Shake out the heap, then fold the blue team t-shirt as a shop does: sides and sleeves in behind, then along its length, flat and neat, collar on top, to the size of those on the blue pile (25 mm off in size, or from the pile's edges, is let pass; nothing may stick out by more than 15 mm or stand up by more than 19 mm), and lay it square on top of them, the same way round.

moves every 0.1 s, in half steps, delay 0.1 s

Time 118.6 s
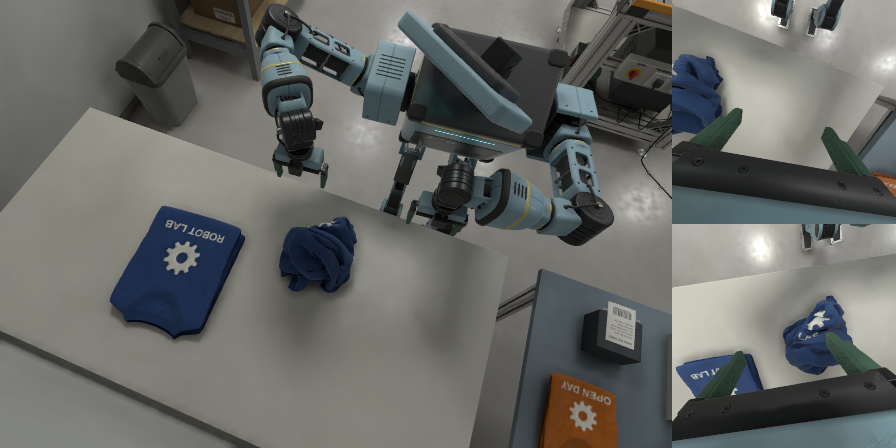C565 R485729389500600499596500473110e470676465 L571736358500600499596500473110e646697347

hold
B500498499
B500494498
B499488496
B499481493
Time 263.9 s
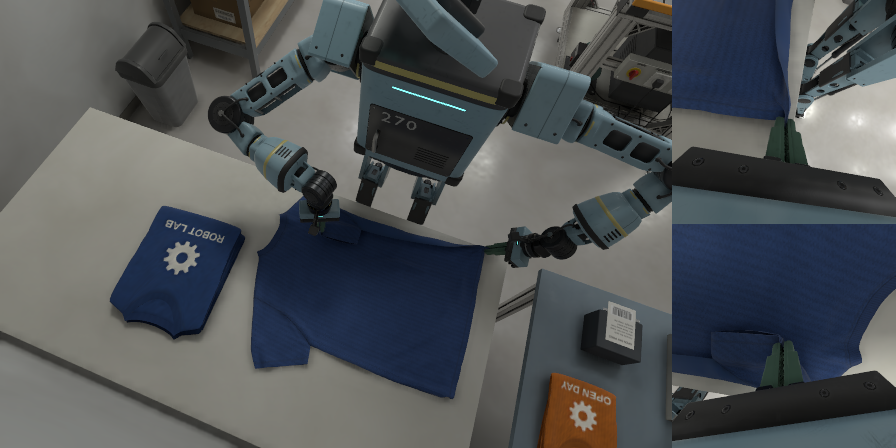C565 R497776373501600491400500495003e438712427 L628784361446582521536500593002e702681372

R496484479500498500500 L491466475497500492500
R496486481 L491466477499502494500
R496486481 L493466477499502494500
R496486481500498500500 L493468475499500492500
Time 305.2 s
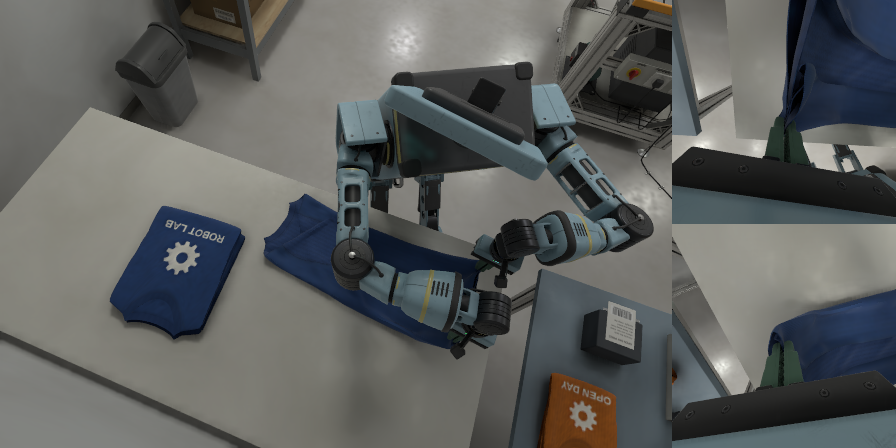C565 R582754291492600494412496548003e516711323 L608754337497600502412496547003e684714350

R463468520500500498500e457466509 L465468520
R465468520502500496500e456472511 L465468520500500498500e465458490
R465470520 L465470520500500498500e466446494
R465468520500500498500 L465468520498500498500e463454493
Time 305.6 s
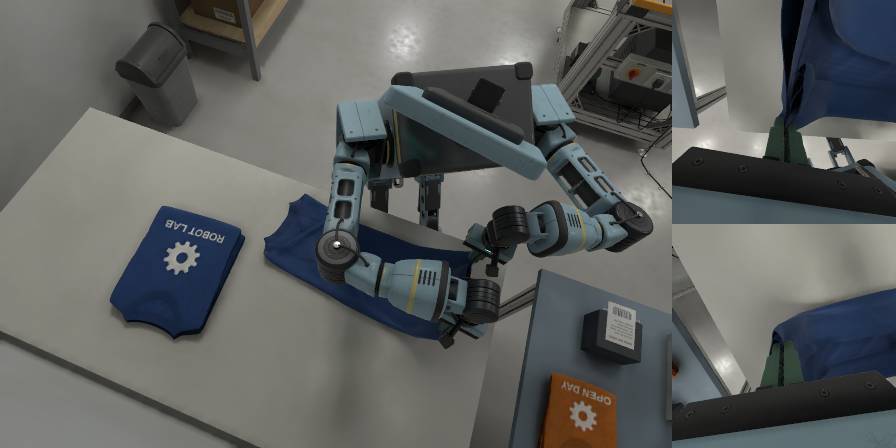C565 R575747295494600494412498548003e507704325 L601747341498600501412498548003e677707347

R465470520500500498500e479494504 L465468520498500498500e463468493
R468474518500502498500e462488513 L468472518e466476494
R478480511e474480511 L478480511
Re491488505
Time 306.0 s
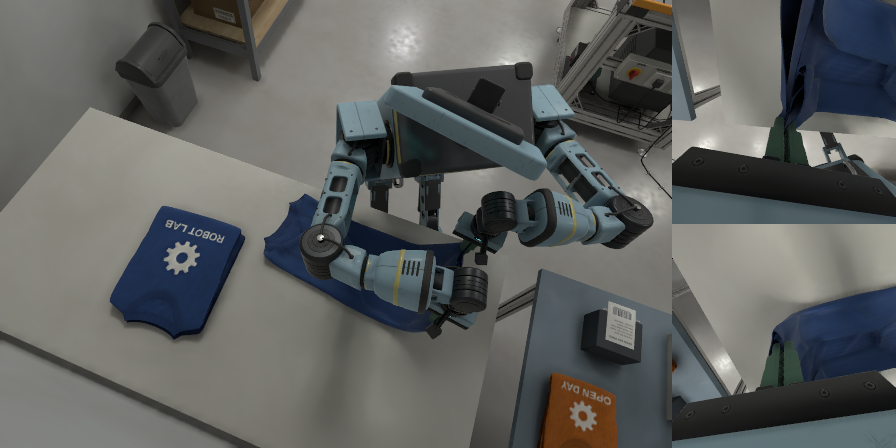C565 R568741299496600494412499548003e499701328 L593740345500600500412500548003e669699346

hold
hold
hold
hold
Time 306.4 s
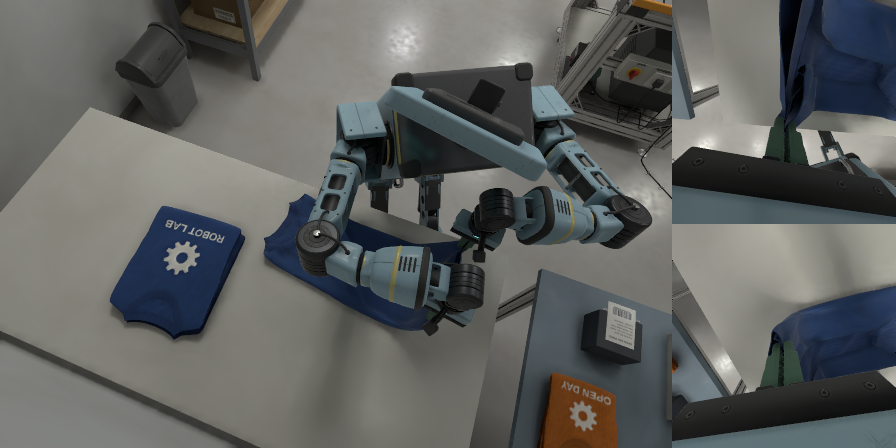C565 R567740300496600494412499548003e498700328 L592739346500600500412500548003e668698346

R498500500
hold
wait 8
B499499500
B496495499
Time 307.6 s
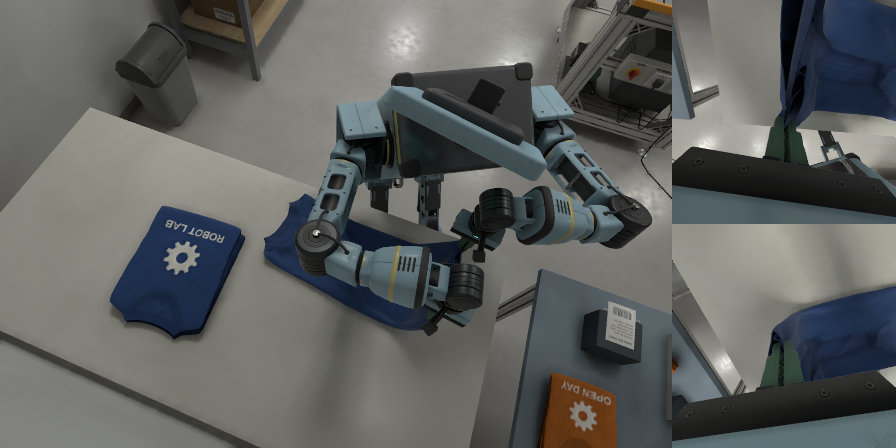C565 R567740300496600494412500548003e498700328 L592739346500600500412500548003e668699346

R500498500500500498500 B492490499
R496498501 B488486499
B485482499
R500500502 B482478498
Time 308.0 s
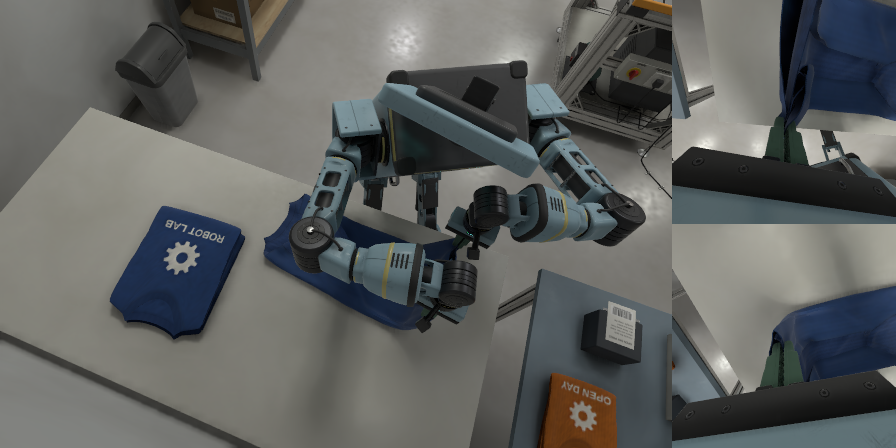C565 R562740302497600494413500548003e493700331 L588739348499600500412499548003e664699348

B479474498
B476471498
B474468498
B472465497
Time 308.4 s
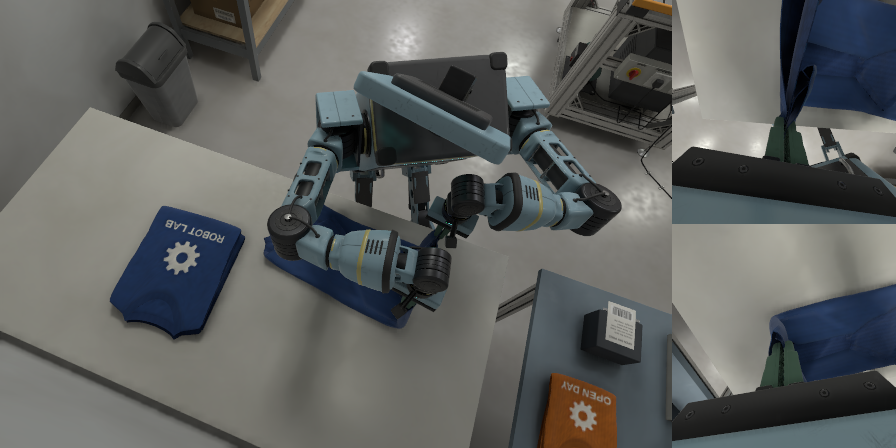C565 R550740309497600494413500549003e481700339 L576739355499600500413499549003e652699355

B471464497
B470463497
B470463497
B469462497
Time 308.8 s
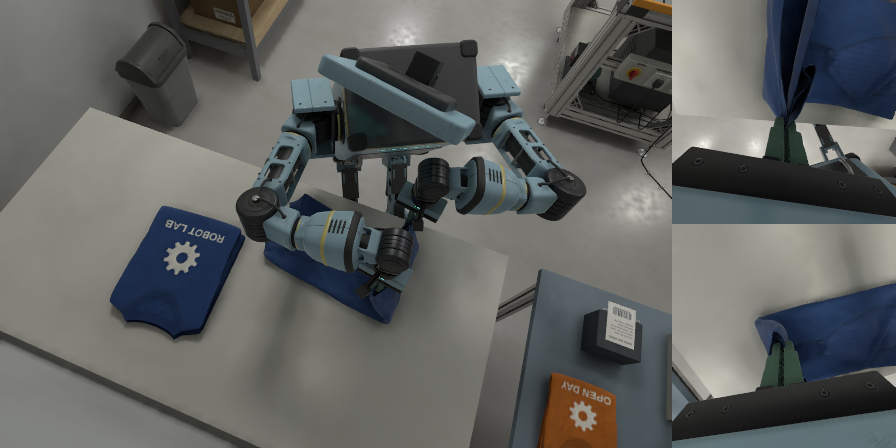C565 R531740320497600494413500550003e463700350 L558739366500600500413500549003e634699364

B470463497
B471464497
B472465497
B473467498
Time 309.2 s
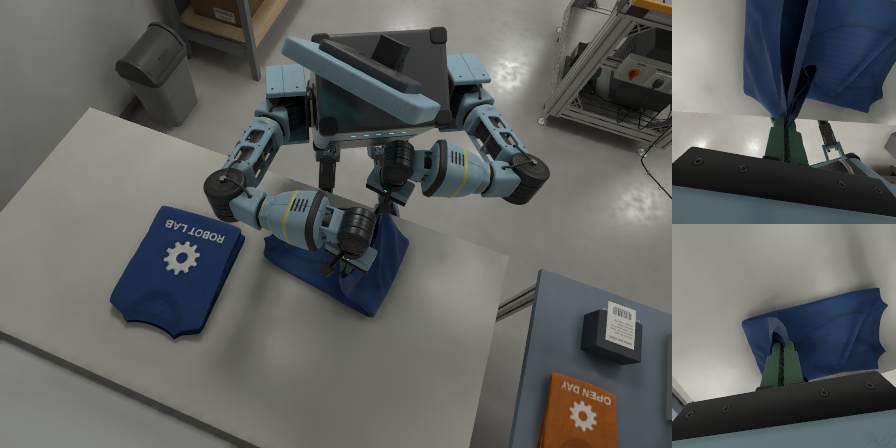C565 R513740331497600494414500550003e444700362 L539739377500600500413500550003e615698375

B476471498
B479474498
B482477498
B484481498
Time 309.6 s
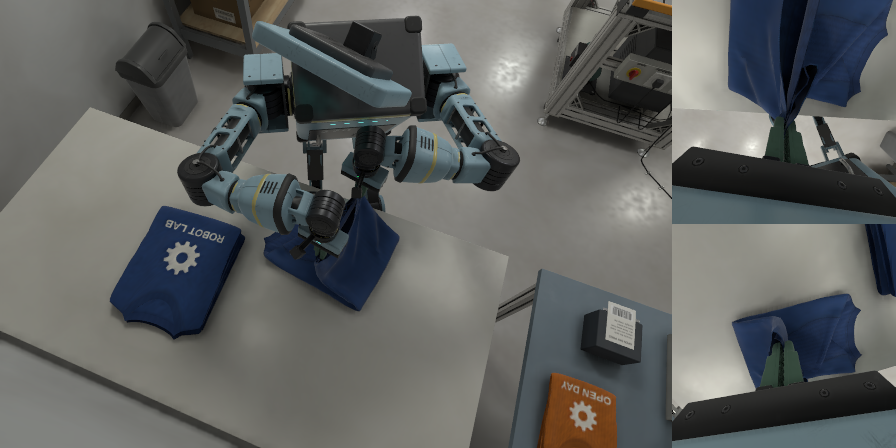C565 R497739341497600494414500551003e429700371 L524739386500600500414500551003e600698383

B488485499
B491490499
B495494500
hold
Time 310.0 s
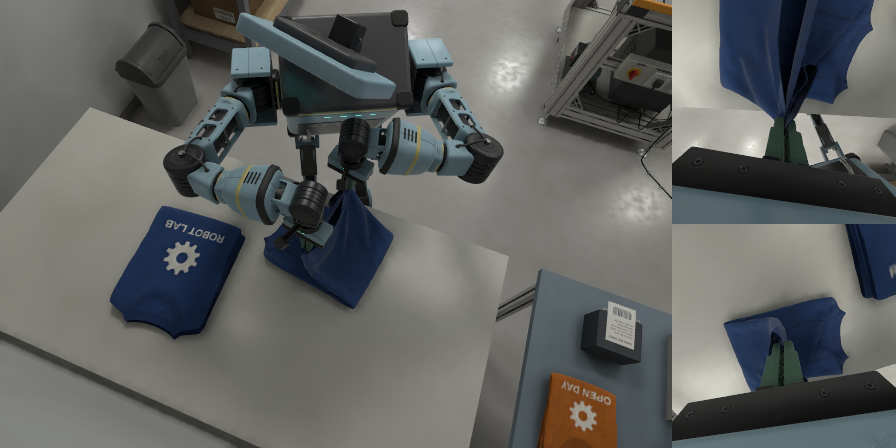C565 R489739345497600494414500551003e421700376 L517739391500600500414500551003e593698388

hold
hold
hold
hold
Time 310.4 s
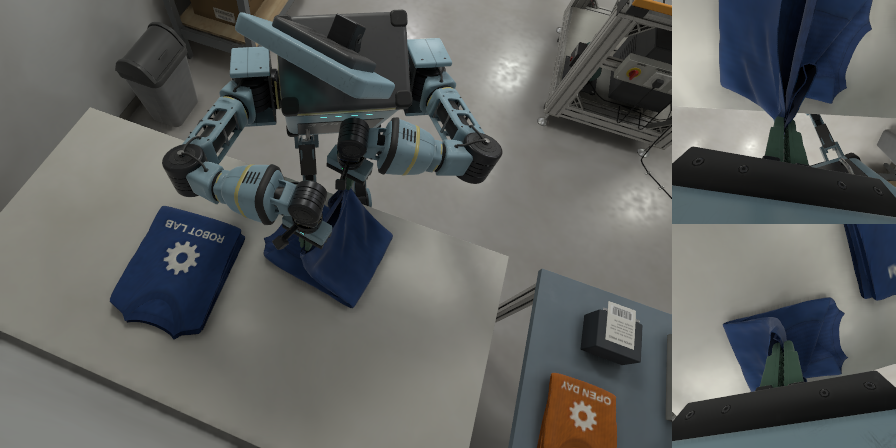C565 R489740345497600494414500551003e421700377 L517739391500600500414500551003e592699388

hold
hold
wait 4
Le498508498
Le495526493
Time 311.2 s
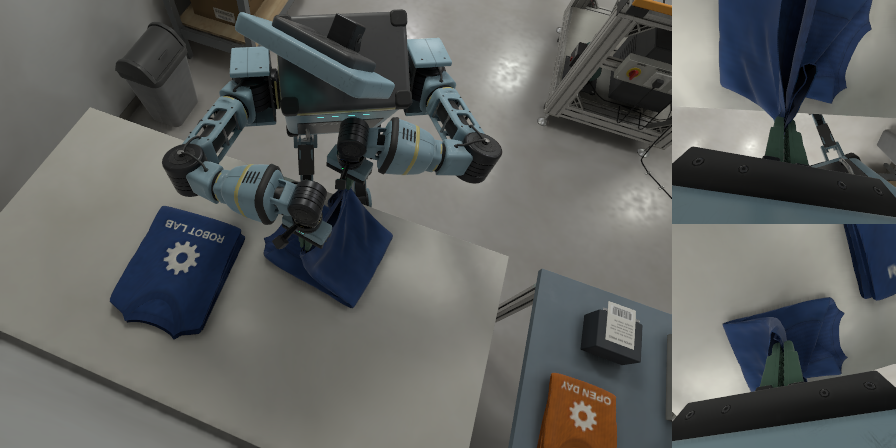C565 R489740346497600494414500551003e421700377 L516739391500600500414500551003e592699388

Le491534491
R498502500 L498502500e489534493
R489516505499500496500 L489516505499500496500e481528492
R481532510497500492500 L479532509495500493500
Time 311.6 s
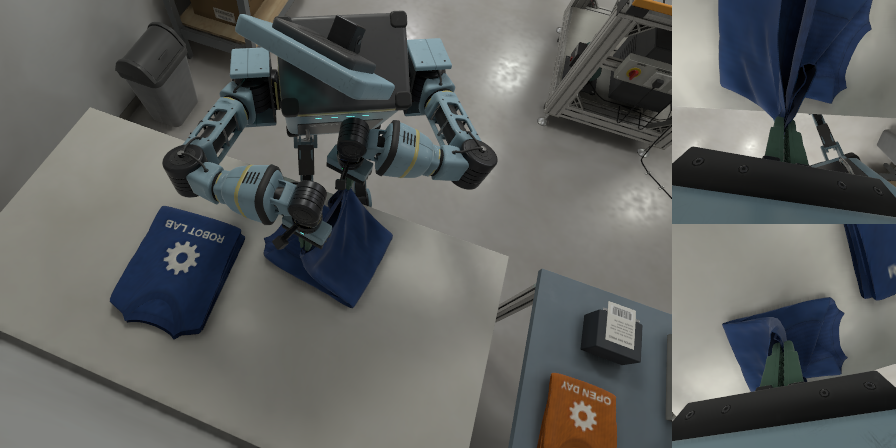C565 R489740346497600494414500551003e421701377 L516740391500600500414499551003e591705386

R474542513499500492500 L472542513495502491500
R474540511499500492500 L472540513495502491500
R474540511497500492500 L476540511495500493500
R474540511497500492500 L476540511497500494500
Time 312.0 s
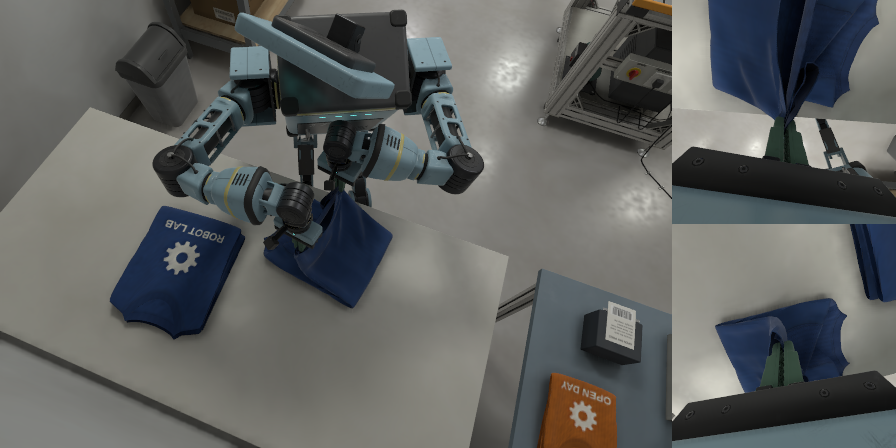C565 R484748348502600493414506551003e412706379 L511747393505600497414506551003e583708385

R474540513497500490500 L474540513497500492500
R476540511499500490500 L474540513495500491500
R476538511499500492500 L474540511495500493500
R476538511497500492500 L477538509495500493500
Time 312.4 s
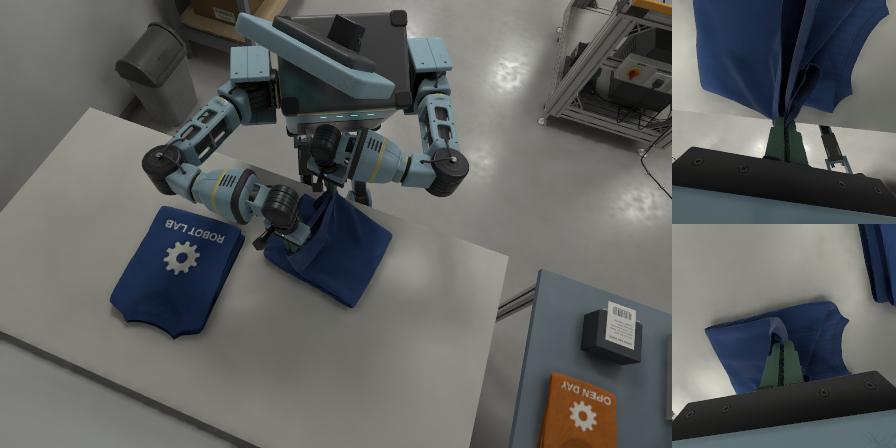C565 R479756350509599491415513551003e403712384 L506756395511599494415513551003e575710384

R476540511497498492500 L476538511495500493500
R476538511497498490500 L476538511495500491500
R478540511497500490500 L476540511495500491500
R479538509497500492500 L477538509495500493500
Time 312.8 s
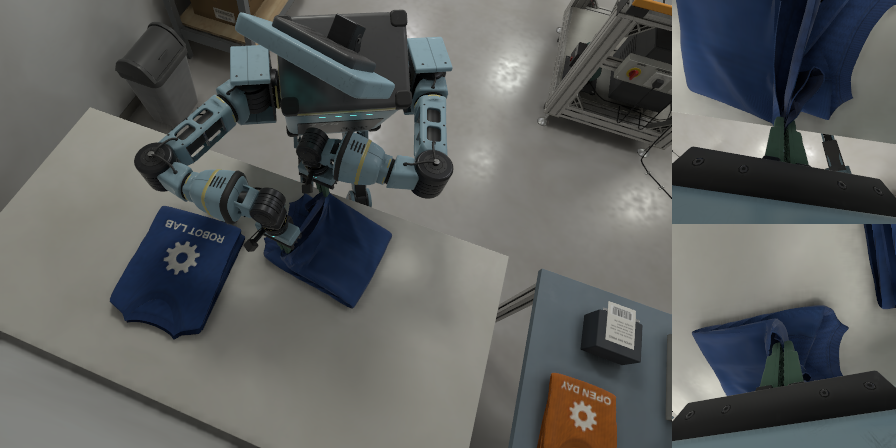C565 R474765352515598489415519550003e395717390 L501765398517598490416519550003e566713384

R477538509497500492500 L478538511497500494500
R479538509499498492500e470510531 L478538511497500494500
R483534510499498494500 L481534510
R487528506 L487528506
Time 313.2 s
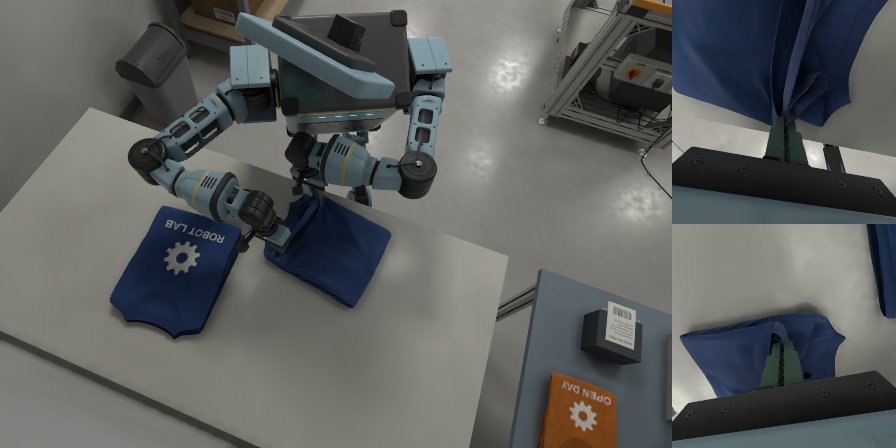C565 R469773355521597487417525549003e388721396 L496773400522597488417525549003e558716386

R489528505 L492526503
R492526503 L490526503
R489526505 L489526505
R489524505 L489524505e487526504
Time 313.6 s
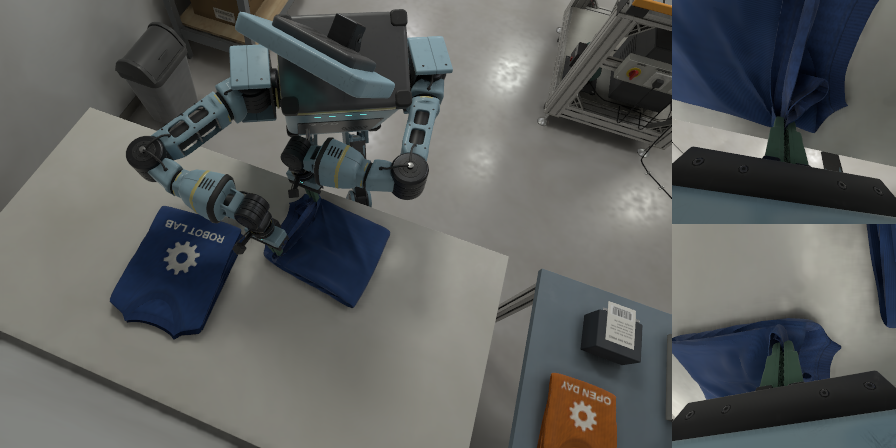C565 R466779356522597487417526549003e386723399 L493779401522597487417526549003e554719386

R494514503 L494514503e494522503
Le496508501
R500500500
hold
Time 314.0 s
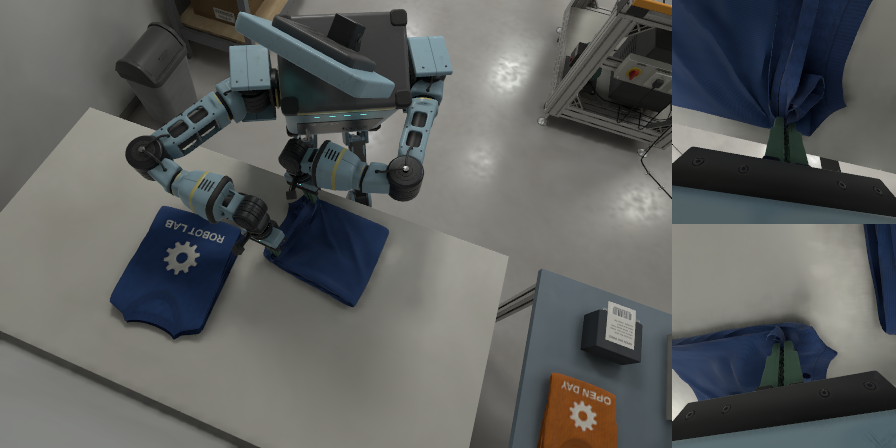C565 R465782356522597486417526549003e385724400 L492782402522597487417526549003e553722387

hold
hold
R502500498
hold
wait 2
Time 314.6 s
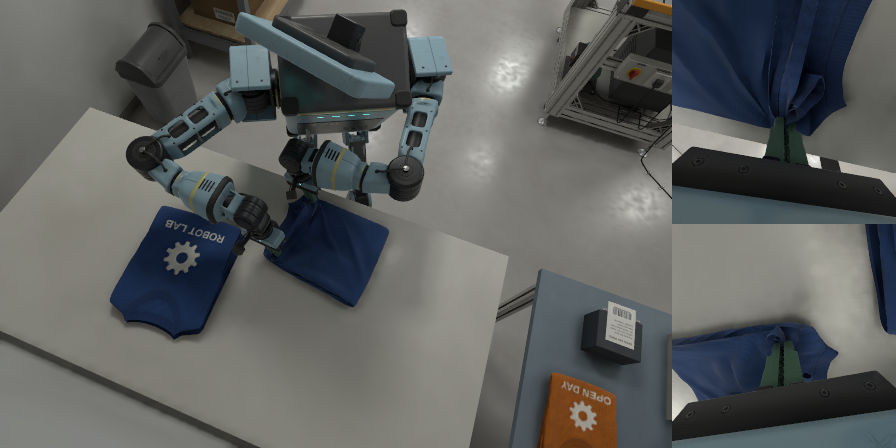C565 R465782356522597487417526549003e385724400 L492782402522597487417526549003e553722387

R496502500 L500502500
R494504501 L500504500
R492506503 L500506502
R492506503 L498506502
R492506503
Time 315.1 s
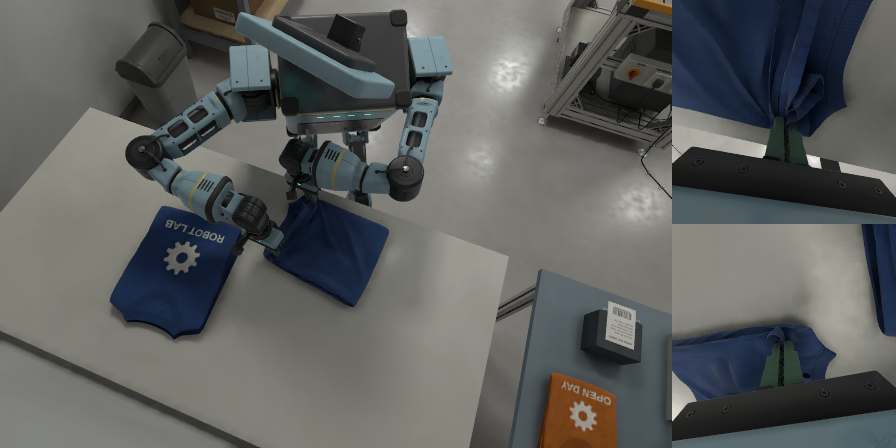C565 R464783356522597487417526549003e384724401 L492783402522597487417526549003e553723387

R494504503 L500504500
R496502501 L500504500
hold
hold
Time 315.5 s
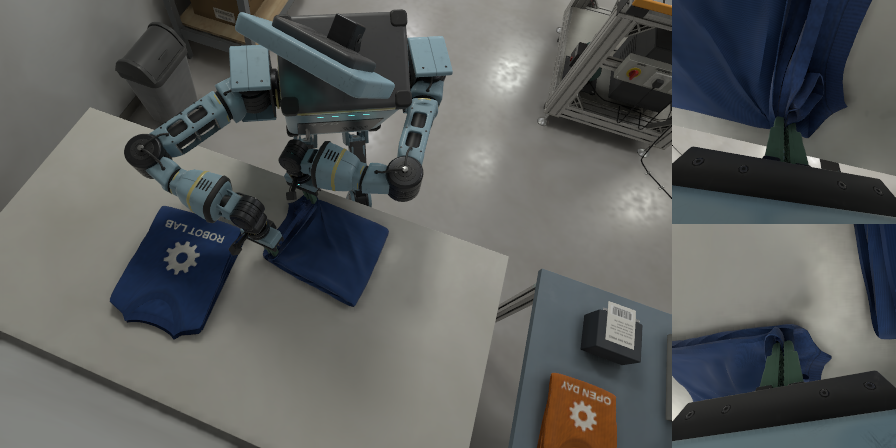C565 R463784357522597487417526549003e384725402 L492784402522597487417526549003e553723387

R496500501502502502510 L496500501500500502510
R493498505503500504515 L493498505501500504515
R493498505503500506500 L493498505503500504500
R491498505503500506500 L491498505505500507500
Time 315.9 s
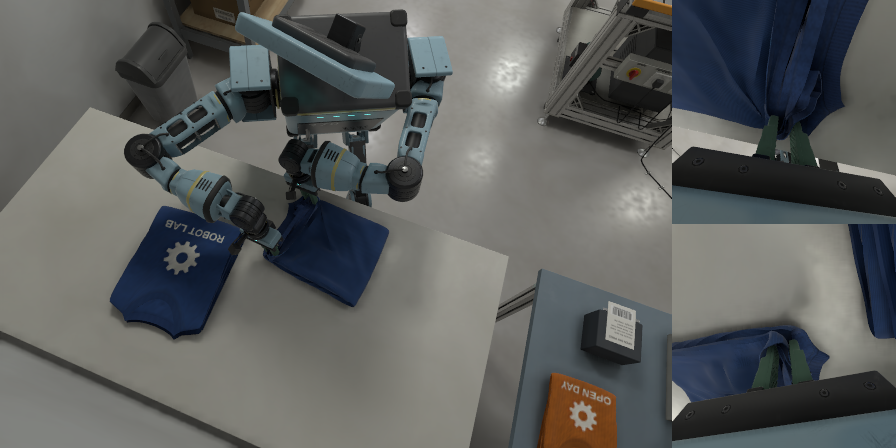C565 R462784357521597488416524549018e384724402 L491784402521597488416524549018e553723387

R487498506507500511500 L487498506507500511500
R483500508508500513500 L483500508508500513500
R483500510508500515500 L483500510508500515500
R481500510508500515500 L482500512508500515500
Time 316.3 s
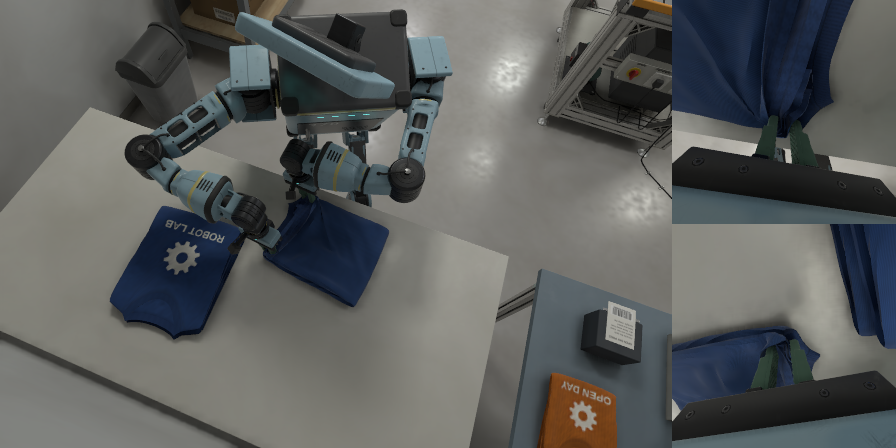C565 R459784359514599492415516550018e385724401 L488783404514599492415516550018e554725387

R481500510508500515500 L482500512508500515500
R480500512510500515500 L481500510508500515500
R480500512510500515500 L481500510508500515500
R483496510508500515505 L483496510508500515505
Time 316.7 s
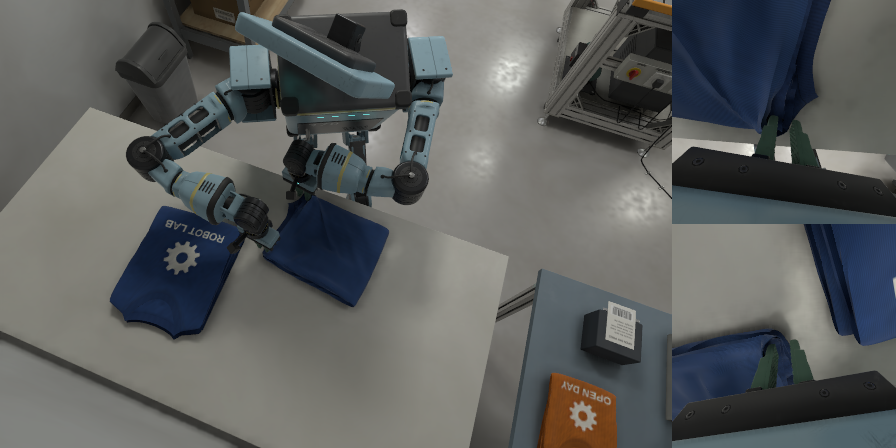C565 R455784361503600499414503551018e386723399 L484783406503600499414503551018e557728387

R490476503505500511500 L488476503507500511500
R495454495503500506505e507474491 L495454495503500504507
R497442492 L497444494502500502500
R497442492502500502505 L497442494502500502505
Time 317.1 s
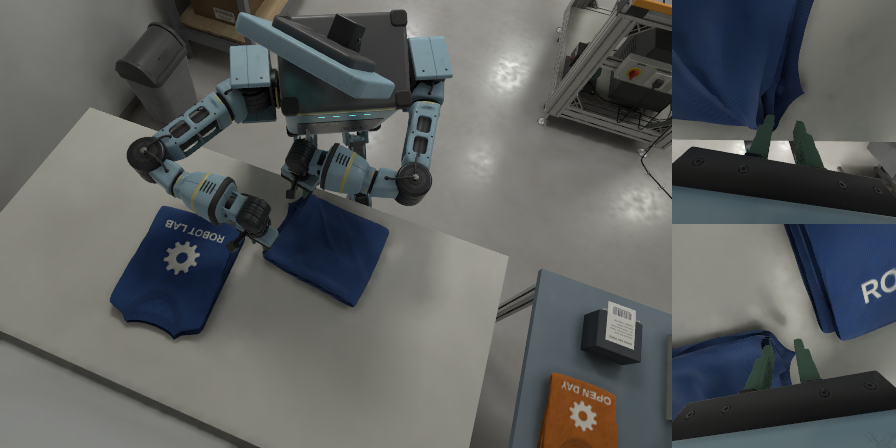C565 R453778362495600503414494551028e388720397 L481778407495600503414494551028e559728386

R497442494502500502500 L497442492502500502500
R497446494501500504500 L499446492502500502500
R499466496 L499468496
R500488498 L500490498
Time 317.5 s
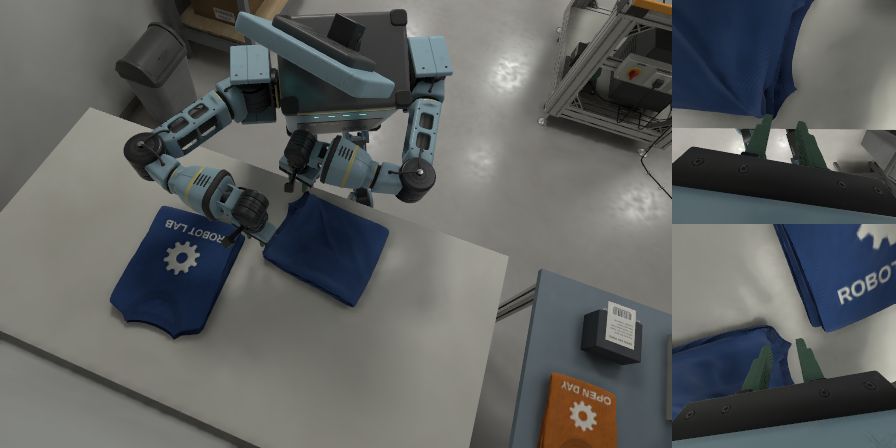C565 R452766361493600504414492551033e389715396 L481766405493600504414492551033e559722386

hold
hold
B504502500
L500500500 B515506500
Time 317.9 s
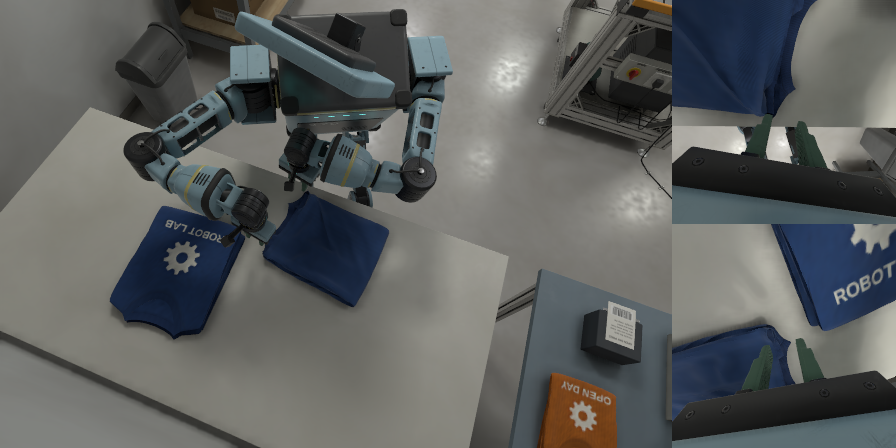C565 R452764360492600504414491551033e389715395 L481765405493600505414491551033e559722386

B528510500
B533511500
B526509500
B512504500
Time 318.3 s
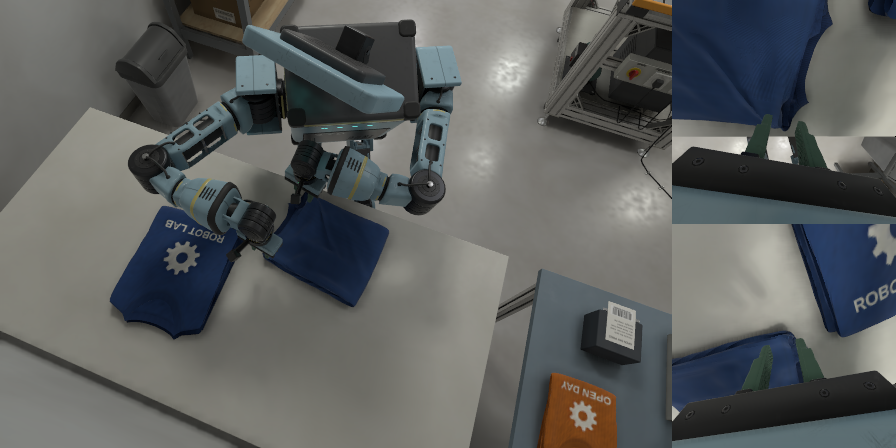C565 R458765349492600505414491551033e393715386 L486765393493600505414491551033e563722376

hold
hold
hold
hold
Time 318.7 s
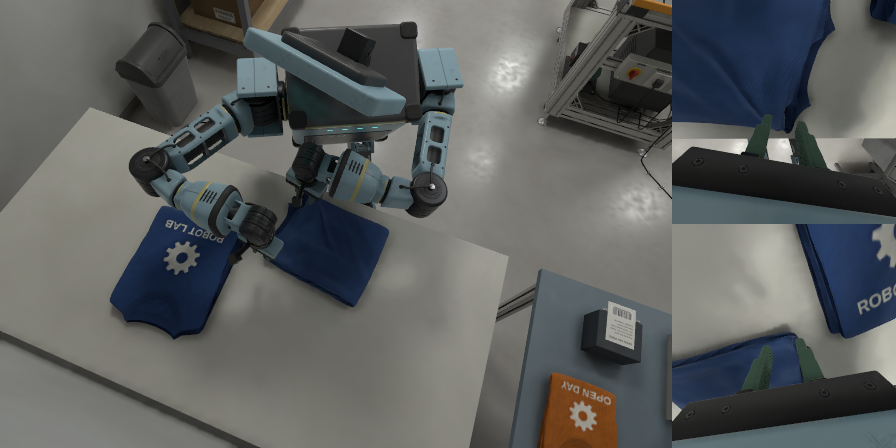C565 R457764349492600504414491551033e395715383 L486764394493600504414492551033e565722373

hold
hold
hold
hold
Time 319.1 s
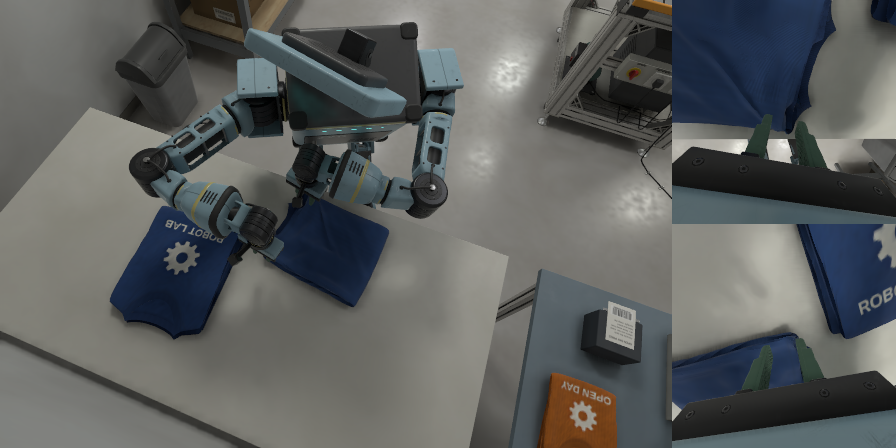C565 R458765348492600504414491551033e395715383 L487765393493600505414491551033e565722373

R502500498500498500500 L502500498
R511498495500486500500 L510500497
R519498490500474498500 L519498494
R524498487500466498500 L523498491498500498500
R524498485500466498503 L523498491498498498503
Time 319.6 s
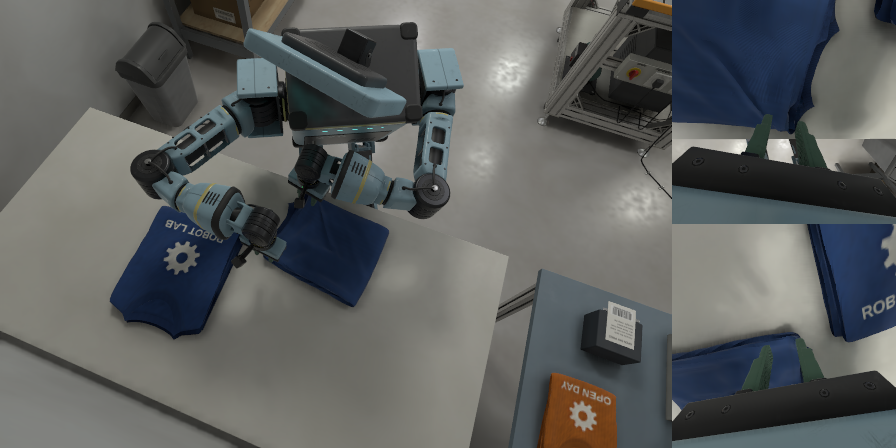C565 R460764347492600504410492542033e396715382 L489764392493600505414491551033e567722373

R522498487500466498500 L523498491
R524498487500466498500 L523498493500500498500
R524498487500468498500 L523498491
R524496487500468498500 L521498491498498498500
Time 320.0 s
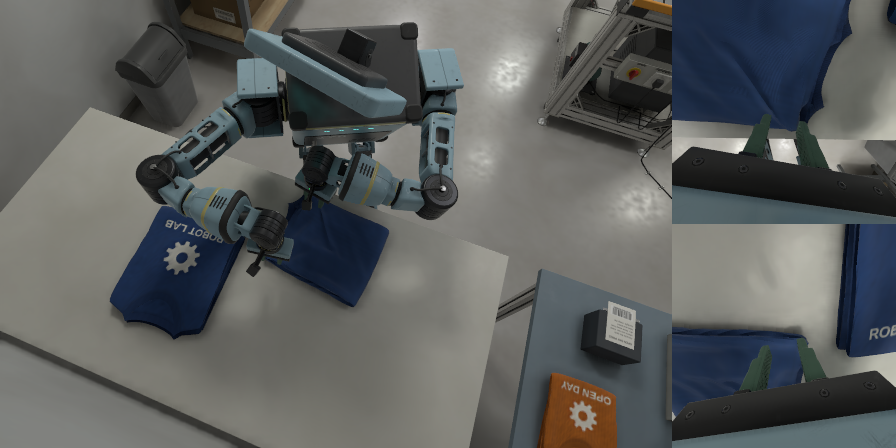C565 R465764344493600502402493517036e400715378 L494764390494600504414493550036e571721372

R524496487500466498500 L523498491
R524498487500466498500 L523498493500500498503
R524498487500466498500 L523498491500500498500
R526498487500466498503e520490486 L523500491
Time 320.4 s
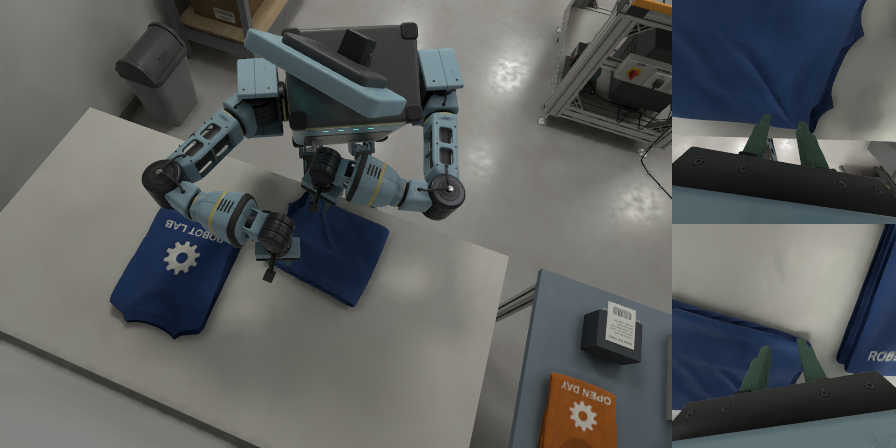C565 R470763341494600501400494492036e404715375 L499764388495600503413494550039e576721372

R524498487500468498500e518490488 L523498493498498498500
R524496487500468498500e518498488 L523498493
R524498487500466498500 L521498493
R524498487500466498500 L523498491
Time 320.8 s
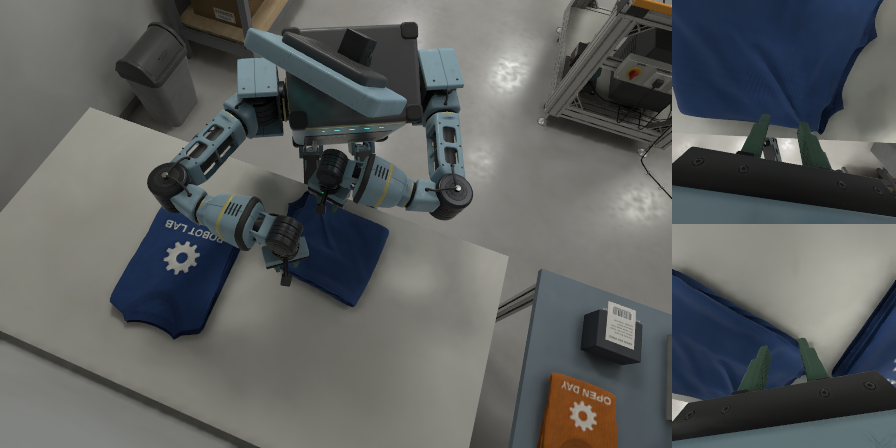C565 R475763339496600500405496468039e409714372 L504763387497600502413496549039e581720372

R524498487500466496500 L523498491498500498500
R524496487500466496500 L523498491498498498503
R524496487500468498503 L523498491
R524498487500468498500 L523498491500500498500
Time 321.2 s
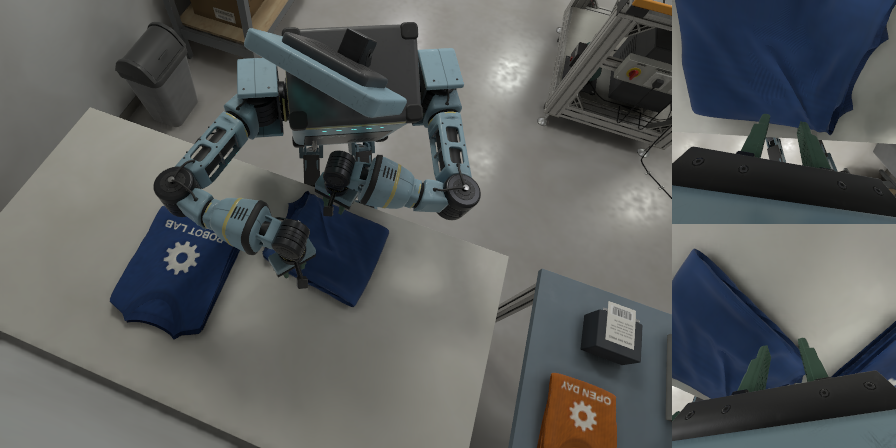C565 R481762336498600499417498444039e413714370 L509763385498600501412497548042e585720372

R524498487500466498500 L523500491
R524498487500466498500 L523498491498498498500
R524498487500468498500 L523498491
R524498487500468498500 L523498493498500498503
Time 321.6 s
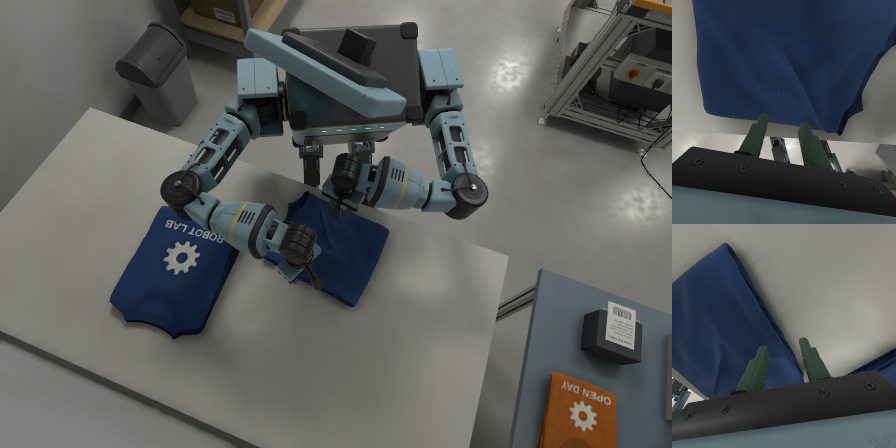C565 R486761333500600499433499426042e417715367 L514762383499600501412498548042e590720373

R526498489500466498500 L523500493
R526498489500466498500 L521498491
R523500491502468500500 L523500491500498500500
R523502493504468500500 L523502493502498502503
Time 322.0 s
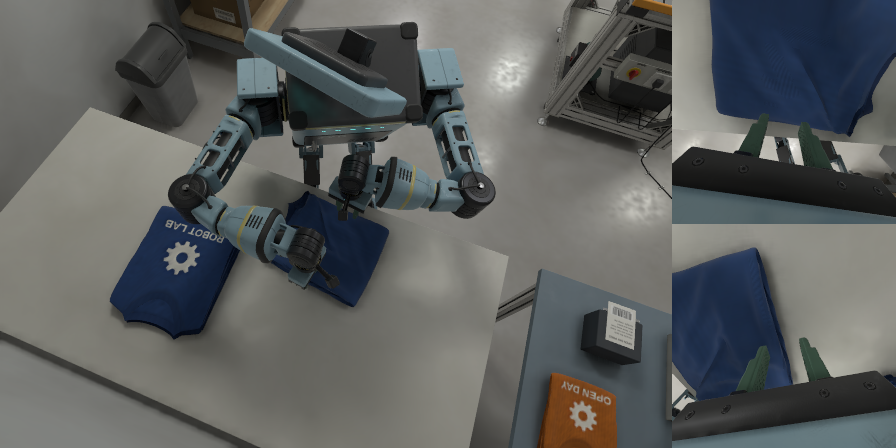C565 R491761330501600499454500411042e422715365 L519762381500600500412499548042e595719373

R525504495504468500500 L521504494
R525504495502468502500 L521504494502500502500
R525504495502468502500 L521504493501500504500
R525504493504470502500 L521504493
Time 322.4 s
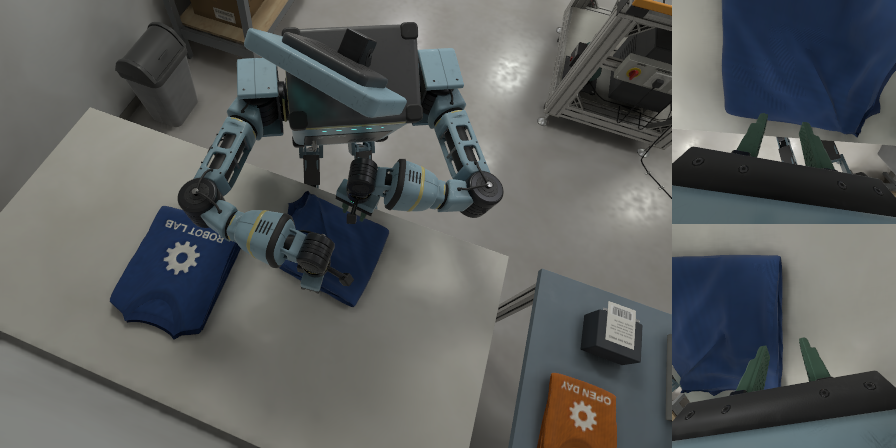C565 R496762329500600502477502403042e428715363 L524763380498600501412498547045e600721375

R525504495504470502500 L523504493502498502500
R523504495504468502500 L523504493502498502500
R523504495504468500500e531494492 L521504494501500504500
R525504495504468500500 L521504494501500504500
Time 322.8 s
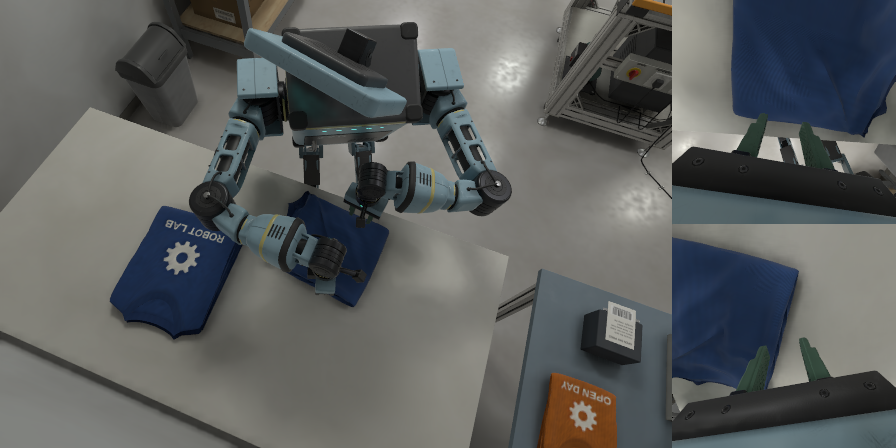C565 R502763328498600504500504400042e435715361 L528764378496600503411495546045e607722377

R525504495504468502500 L523504493
R525506495504468502500 L523504493502498502500
R525506493504468500500 L521504493501498504500
R525504495504468500500 L521504494501500504500
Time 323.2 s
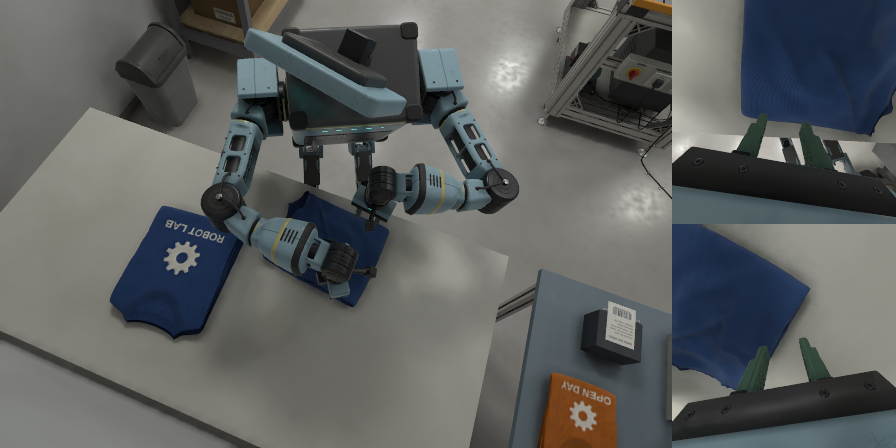C565 R507764327496600506524507403042e442715359 L533764377493600504411492546045e613724379

R525504495504470502500 L523502493502500502500
R525504495504470502500 L523502493502500502500
R523504493504468502500 L521504493502498502500
R523504493502468502500 L521504494502498502500
